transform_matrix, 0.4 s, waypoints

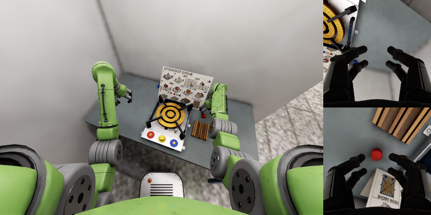R 598 -361 82, 0 0 -100, -16 99 0, 50, tips 19 -33 146, 18 33 146, -18 33 147, -18 -33 146. L 533 228 323, 27 2 -96, -7 100 0, 42, tips 19 29 146, 18 -29 146, -18 -29 147, -18 29 146. Base. Head 0 55. Camera 107 0 846, 57 0 -82, 0 -100 0
right matrix: -0.987 -0.164 0.002 0.598 -0.164 0.987 -0.002 -0.361 -0.001 -0.002 -1.000 0.082; gripper: 0.050; thumb: 0.019 -0.033 0.146; index: 0.018 0.033 0.146; middle: -0.018 0.033 0.147; ring: -0.018 -0.033 0.146
left matrix: -0.959 -0.066 0.275 0.533 -0.064 0.998 0.016 0.228 -0.275 -0.002 -0.961 0.323; gripper: 0.042; thumb: 0.019 0.029 0.146; index: 0.018 -0.029 0.146; middle: -0.018 -0.029 0.147; ring: -0.018 0.029 0.146
base: 0.000 0.000 0.000
head: 0.001 0.961

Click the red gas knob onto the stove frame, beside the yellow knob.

right matrix: -0.985 -0.172 0.001 0.599 -0.172 0.985 -0.001 -0.363 -0.001 -0.001 -1.000 0.021; middle: -0.018 0.033 0.146
left matrix: -0.959 -0.067 0.276 0.533 -0.065 0.998 0.018 0.227 -0.276 -0.001 -0.961 0.323
